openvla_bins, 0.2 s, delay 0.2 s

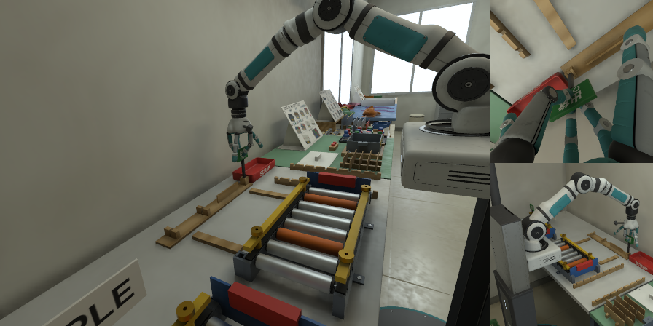R -13 -40 998, 7 95 31, -86 -10 51, 3, tips 0 -9 146, 106 -35 135, 6 8 147, -6 8 147, -105 -34 135. Base. Camera 421, -8 -95 -31

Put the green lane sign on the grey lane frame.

126 124 94 125 129 127 0 128 128 128 128 128 128 128 128 128 128 128 128 131 129 130 128 128 128
